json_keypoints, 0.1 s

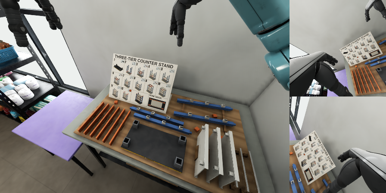R 571 -114 1296, 0 0 -100, 100 0 0, 96, tips 15 -12 123, 21 106 124, 4 106 125. L 419 219 1355, 0 0 -100, -100 0 0, 96, tips 15 12 123, 21 -106 124, 4 -106 125. Base. Head 0 44. Camera 132 -2 1429, 72 -1 -69, -1 -100 0
{"right": {"points": [571.6, -114.3, 1416.3, 513.2, -114.4, 1296.5, 629.2, -114.3, 1296.1], "thumb": [15.0, -12.0, 123.1], "index": [21.2, 105.6, 124.3], "middle": [4.0, 106.3, 125.3]}, "left": {"points": [418.8, 219.5, 1475.1, 360.8, 219.3, 1355.1, 476.8, 219.3, 1355.1], "thumb": [15.2, 12.0, 123.1], "index": [21.2, -105.7, 124.2], "middle": [4.1, -106.2, 125.3]}, "base": [0.0, 0.0, 0.000], "head": [-0.008, 0.760]}

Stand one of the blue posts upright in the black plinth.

{"right": {"points": [570.4, -113.0, 1417.0, 512.2, -113.1, 1297.1, 628.2, -113.1, 1296.9]}, "left": {"points": [417.8, 220.9, 1475.3, 359.8, 220.7, 1355.4, 475.8, 220.7, 1355.3]}, "base": [7.2, -15.2, 0.033]}
